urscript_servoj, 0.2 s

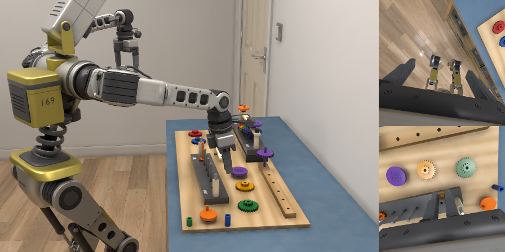R joints 65 120 -81 112 -89 65 32, 232 -574 105, 14 -11 -98, -62 -79 0, 15. L joints 114 35 -86 104 -67 102 -108, 387 116 290, 0 0 -100, 0 -100 0, 110. Torso joints 376. Base. Camera -598 -1260 610, 66 67 -33, 71 -70 -1
servoj([1.1411, 2.0942, -1.4143, 1.9479, -1.5532, 1.1370, 0.5526]) # right
rq_move(221) # right
servoj([1.9838, 0.6122, -1.5061, 1.8178, -1.1628, 1.7728, -1.8813]) # left
rq_move(0) # left
set_torso([0.376])
set_base([0.000, 0.000, 0.0000])

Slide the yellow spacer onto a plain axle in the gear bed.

servoj([1.1488, 2.0626, -1.3386, 2.0963, -1.6000, 1.2170, 0.7453]) # right
rq_move(254) # right
servoj([1.9807, 0.6135, -1.5077, 1.8207, -1.1658, 1.7690, -1.8810]) # left
set_torso([0.378])
set_base([0.000, 0.000, 0.0003])
